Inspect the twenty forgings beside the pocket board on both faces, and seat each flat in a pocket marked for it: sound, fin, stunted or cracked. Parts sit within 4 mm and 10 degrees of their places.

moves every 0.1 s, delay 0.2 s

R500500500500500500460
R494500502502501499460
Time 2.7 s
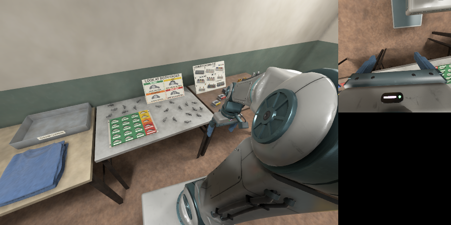C543 R564619337500600501403500475110e537522262

R485501505505504497460
R474503508509506495471
R466505512513508493500
R460507516514510493500
R457510520514511493500
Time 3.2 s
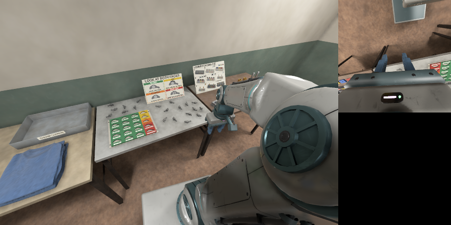C543 R554620341508599513402510484042e538523255

R457514525513511494500
R459518528512510495500
R461521531510509496500
R463524533508509498500
R466525536506508499500
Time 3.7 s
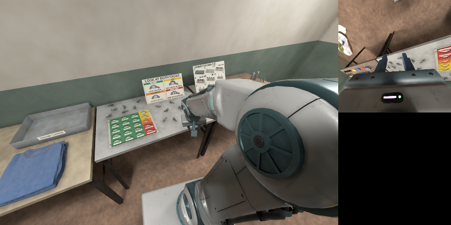C543 R531628354523592532403522507042e531522267

R469526537503507500500
R471526539501507501500
R473526541500507502500
R475526542499506503500
R477526542497505504500
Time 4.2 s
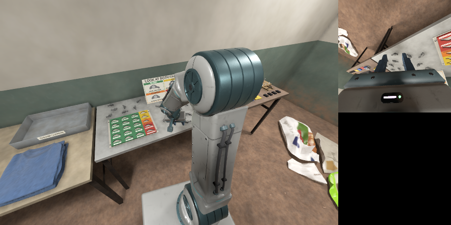C543 R514642375528590533405521522042e519527297

R478525543496505505500
R479524545495505506500
R479523545493504507500
R479522546492504508500
R480521546492504509500
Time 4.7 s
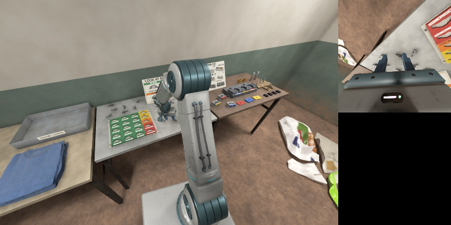C543 R501656398521595521405515529042e514542324

R480521546491504510500
R482519543491503511500
R485518537492503510500
R490515527494503507500
R493512517497503505500
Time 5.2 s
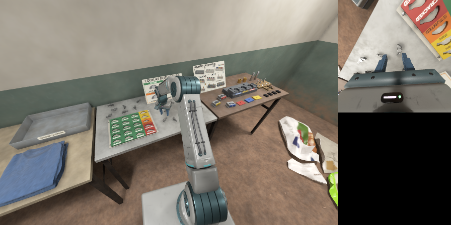C543 R490667421505600504406503534042e517566347

R496508509499502503500
R499503503
hold
hold
hold
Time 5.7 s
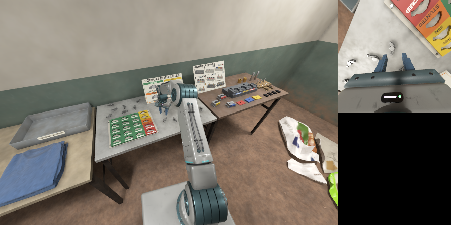C543 R488670426500600500407500537042e517574352

R500502499
R502509496500498500500
R504517493499496500500
R504519494
R501515497500499500500
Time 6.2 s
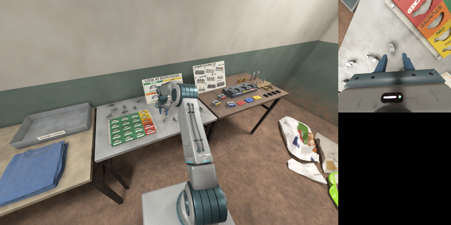C543 R489674424500600500406500534042e518575352

R500508499
R500503500
hold
hold
hold
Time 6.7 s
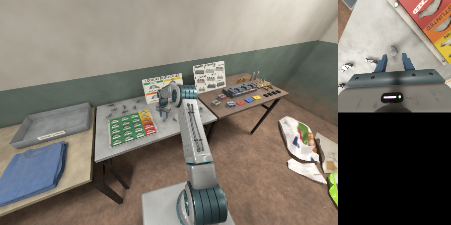C543 R490678424500600500406500533042e518576353

R500505500
R501511500
R501514500
R500514500e503509504
R500511500
R500508501
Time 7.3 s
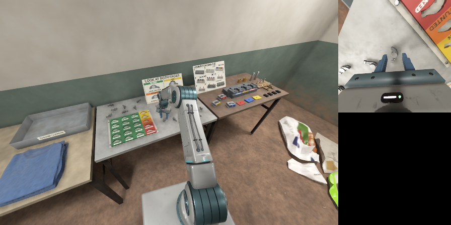C543 R490683424500600500406500533042e518579354

hold
hold
R501500499
hold
hold
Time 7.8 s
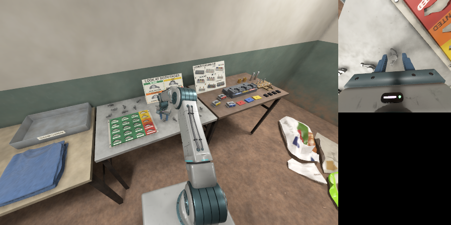C543 R490686424500600500406500533042e518581355

hold
R500500500500500500460
R500500500500500500460
R500500500500500500460
hold
R500496500
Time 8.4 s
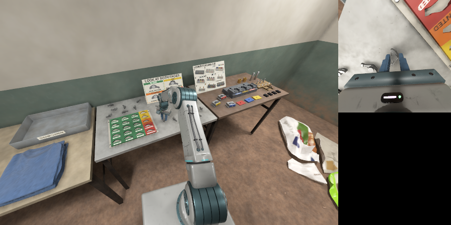C543 R490686424500600500406500533019e518581355

R500488500
R499479497497500501500
R497474492490500502500
R494472484485500503500
R490470476482500505500
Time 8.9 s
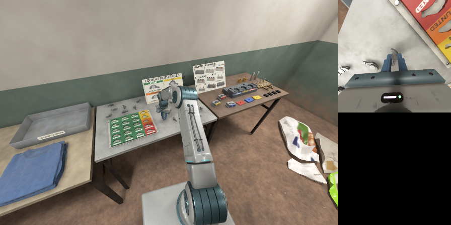C543 R490679423499600496406501533017e519578354

R487467469482500507500
R486467465482501508500
R485467461482501508500
R483467459481501507500
R483467457481501507500
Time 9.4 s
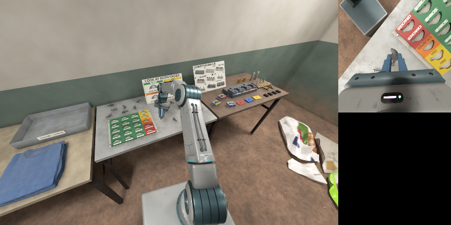C543 R484663408489593465406501534017e522574352

R482467456481501507500
R482468454481501507500
R482468453481501506500e509488494
R483469452481500506500
R483470451480499505500
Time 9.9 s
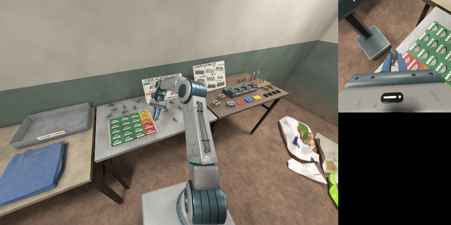C543 R474645384477574437406501535017e526567349

R483471450480499504500
R483471450480499504500
R484472449480498504500
R485473449481497502500
R486474449481497501500
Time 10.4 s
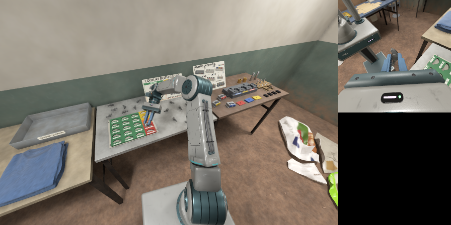C543 R465630357473545415405505532017e527561345

R487474449480496501500e499495496
R488474449480495501500e498497497
R489474450481495500500
R490474450482494499500
R492474451482493498500
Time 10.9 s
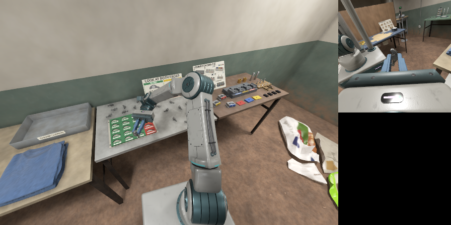C543 R458616330480512403403513522017e526557342

R494473453481493498500
R496472454482493498500
R498470454483492497500e497501500
R499469455483492497500e502507506
R500470459483492497500e504512510
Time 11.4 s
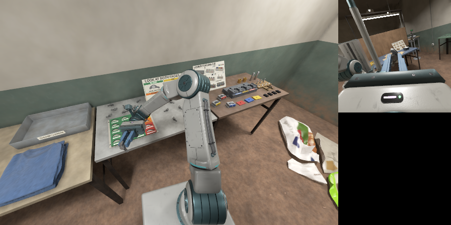C543 R455601304492479402402521503017e522555340

R500472463485493497500e500509508
R501476470487494498500
R501482477491496498500
R500489486494497499500
R500496494
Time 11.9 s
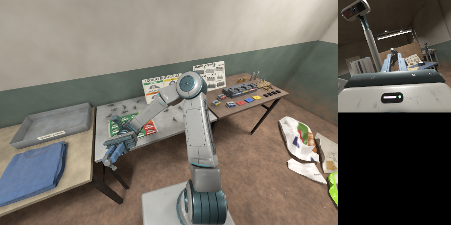C543 R455586284504453412404523484017e521558342

hold
hold
hold
R500505509504500498500
R499511518509500496500
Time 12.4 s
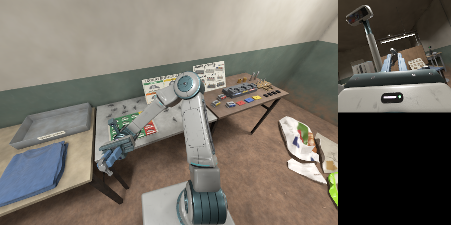C543 R455585281505450413405523481017e520558342

R498517527514500495500
R497521533517500494500
R497524536518501493500
R498525536518501493500
R497525535518502493500
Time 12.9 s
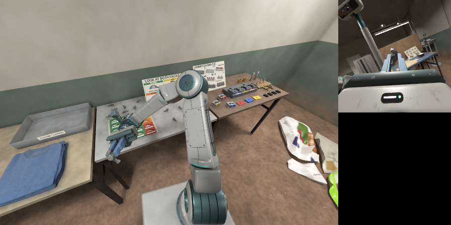C543 R454594296500474403408537490017e522556340

R496525534518502493500
R497525534518502493500
R496526535518503493500e497503502
R496526534518503493500
R496526534517503493500
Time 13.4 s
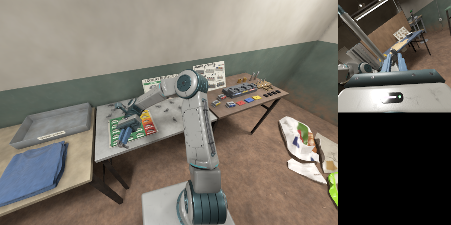C543 R452608316495508400413549509017e521556340

R496527534518504493500
R495528535518504493500
R495527536518503493500
R495527536518503493500
R494528536518504493500
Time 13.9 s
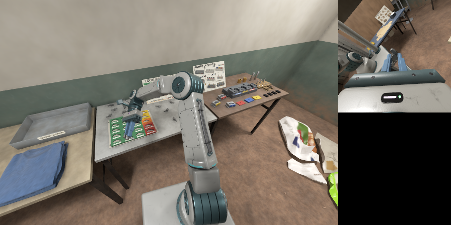C543 R449623335492541409422554531017e516558341

R494528537518505493500
R493529538518505493500e489509504
R493529539518504494500
R493529539518504494500
R493530539518505493500
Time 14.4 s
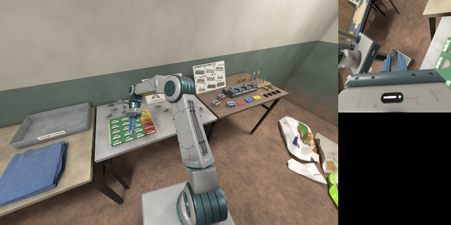C543 R446638356492569428432549555017e509562342

R492530540518505494500
R492531540519505494500
R492531539519505494500
R491531538518505495500
R492532537518506495500
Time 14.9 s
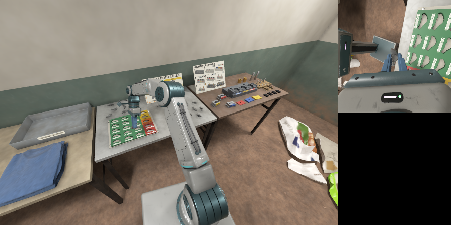C543 R442654378496590456443534575017e499568344

R493533535519506496500
R493532530519507497500
R494532525518507498500e488506498
R496529516515506499500
R498524508512505500500
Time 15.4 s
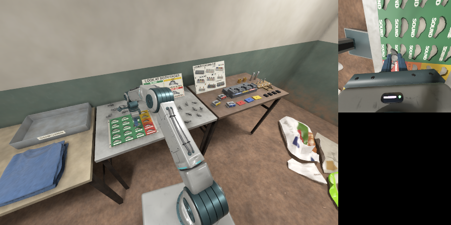C543 R438672396500599488455510589017e490575343

R499517503507503500500
R500512500
hold
hold
hold
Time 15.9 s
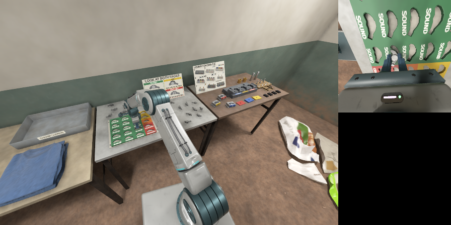C543 R437681398500600500460500592017e487576342

R500500500
R500501500
R499504500500501500500
R498508500501503500500
R499508501
R500506500
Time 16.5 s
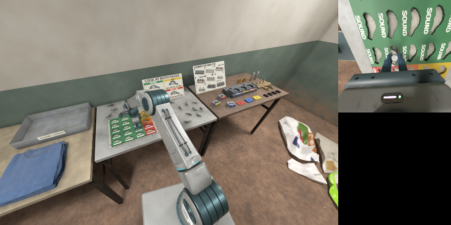C543 R437682398500600500461500592017e487577343

hold
hold
hold
R500500500500500500525
hold
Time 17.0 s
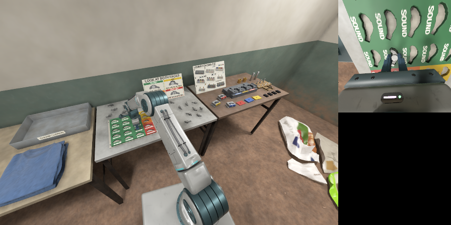C543 R437684398500600500462500593017e486578343

hold
hold
R500496500
R500489500
R508482504501503502500
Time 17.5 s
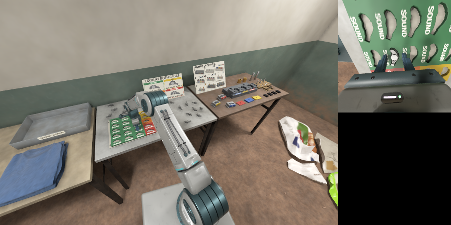C543 R437684398500600500462500593042e486577343

R521478510502508506500
R534480515503511509500
R542486518502512510500
R545491519502511509500e543485506
R547494520502510508500
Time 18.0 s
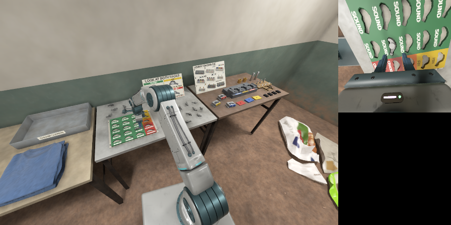C543 R447675403491599504474493596042e499567342

R548495520501509508500
R547496520501508508500
R547497520501508508500
R548497519501509507500
R548498519501509507500
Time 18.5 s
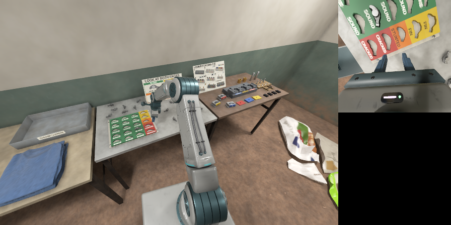C543 R473671414477597510493488599042e522563345

R547499519500508508500
R548499520500508508500e544510504
R548499520501509508500e544512502
R548500519500509508500
R547500520500508508500
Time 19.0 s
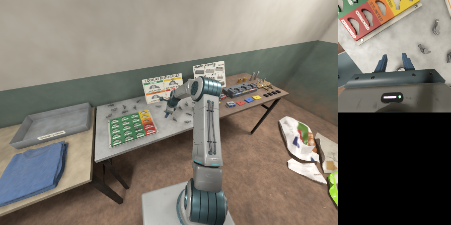C543 R499671425465592515511487599042e544567347

R547501520500508509500
R548502519500508509500
R548503519500508509500
R547505519500509509500
R543507518499509510500
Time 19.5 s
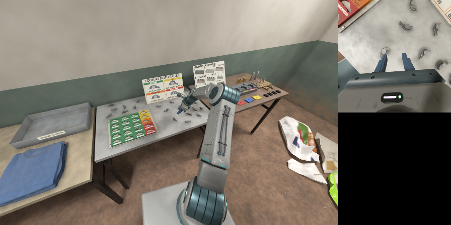C543 R525671435454586522528491596042e562577348

R537509515499508510500
R526510511500507508500
R513510506500505506500
R505507502500503503500
hold
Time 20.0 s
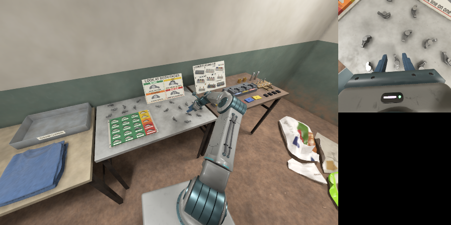C543 R544675443444578528542498591042e573591348

R500500500
R500500500500500500500
hold
hold
hold
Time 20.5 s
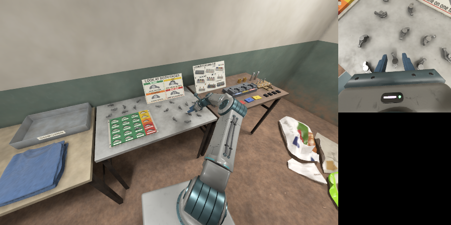C543 R545677444443577529544499590042e574592348

R502506499501503504500
R505512498502505508500e521516493
R505516497504504510500e524522492
R503516498506502509500e521523492
R500514499505501507500
R500509500504501505500
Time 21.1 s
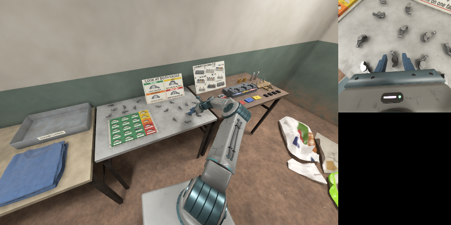C543 R547682443436568535548500588042e582600345

hold
R500501500501500501500
hold
hold
hold
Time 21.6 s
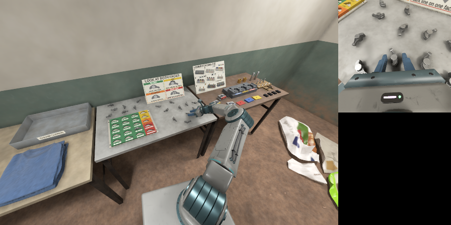C543 R547686443432562539549499587042e585605344

R500500500500500500476
hold
hold
hold
R499499500
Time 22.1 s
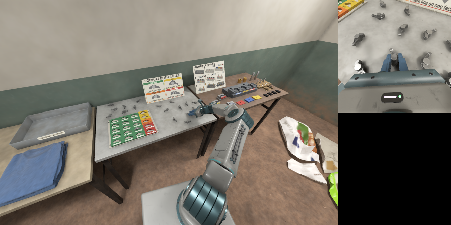C543 R547686443432562539549499587020e585605344

R499492500
R499484499500500499500
R499480498498499493500
R497481496497499487500
R492483494496499483500
R489486491495498482500
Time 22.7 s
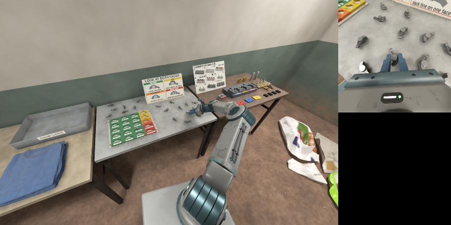C543 R546679442436568537548497588020e581594344

R486488490495498481500
R484491488495498481500
R482491487495497481500
R481492487494497481500
R480493486494498481500
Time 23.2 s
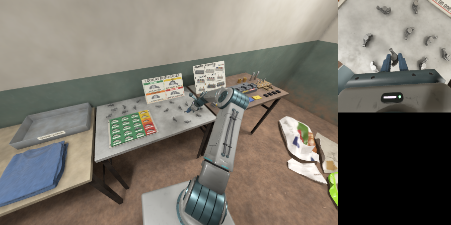C543 R539673437462588529543489590020e560572346

R479495485494498481500
R479496485494497481500
R479497485494497481500
R478497484494497482500e453494498
R478498484494497482500e454499498
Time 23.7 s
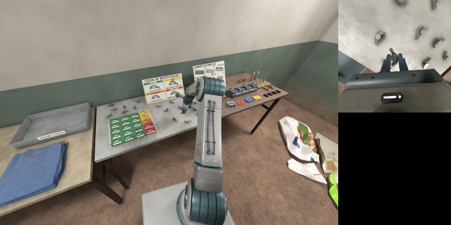C543 R528670429494598518534485593020e532562345

R479499485494498481500e453503497
R478500484494498481500
R478501484493497481500
R479502484493497481500
R479504484493497481500
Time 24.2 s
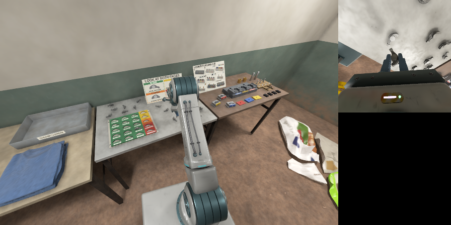C543 R516669421527596508524485596020e508564344

R479504485493498481500
R479505485493498482500
R480507486493498482500
R483508487493498482500
R485510488493498482500
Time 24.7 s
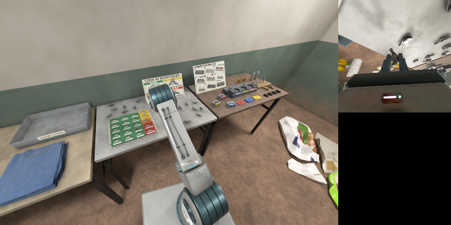C543 R505671412558582499515491598020e488576342

R489512490493498482500
R492513493493499483500
R493515497495499490500
R492515500
R488512501500500502500
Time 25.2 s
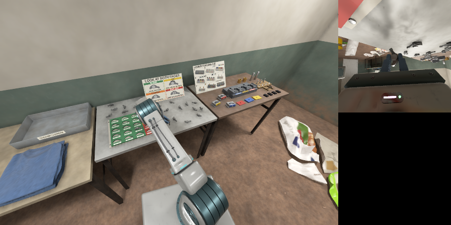C543 R498677407580559492511499599020e476595343

R484510502501500506500
R484511502501500511500
R486512502502500515500
R490510501502500518500
R493506501502500520500e520470504
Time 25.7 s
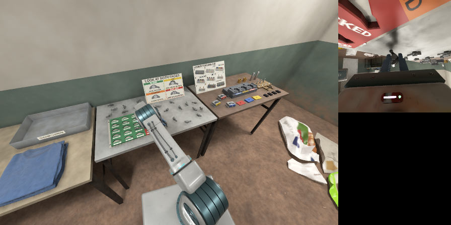C543 R491683408574567492510500599020e477596344

R495503500502500520500e524468503
R497502500503500519500
R497501500502500517500
R499500500501500515500
R499500500501501509500
